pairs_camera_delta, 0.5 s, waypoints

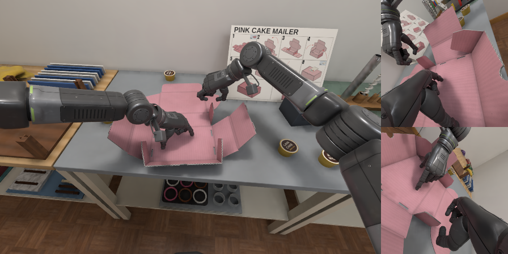R 81 -102 658, -2 46 89, -100 -1 -2, 16, tips 17 25 106, 17 69 107, 7 43 74, -10 40 66, -22 39 60. L -43 46 618, 0 66 75, -86 38 -33, 73, tips 15 15 121, 15 -103 124, 6 -44 74, -9 -40 66, -21 -39 59. Base. Head -3 39. Camera 1264, 1 -67 -74

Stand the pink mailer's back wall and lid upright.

R: position x=-4 y=+21 z=+28 rotation rx=-0.1 ry=+0.0 rz=+0.0 grip=-9 thumb thumb_x=+0 thumb_y=+5 thumb_z=+0 index index_x=+0 index_y=-8 index_z=+0 middle middle_x=+0 middle_y=+0 middle_z=+0 ring ring_x=+0 ring_y=+0 ring_z=+0 little little_x=+0 little_y=+0 little_z=+0 | L: position x=-4 y=+16 z=+13 rotation rx=-0.7 ry=-0.6 rz=+0.6 grip=-15 thumb thumb_x=-1 thumb_y=-8 thumb_z=+2 index index_x=+0 index_y=+12 index_z=+3 middle middle_x=+0 middle_y=+0 middle_z=-1 little little_x=-1 little_y=+0 little_z=+1 | base forward=+0 left=+0 turn_left=+0.0
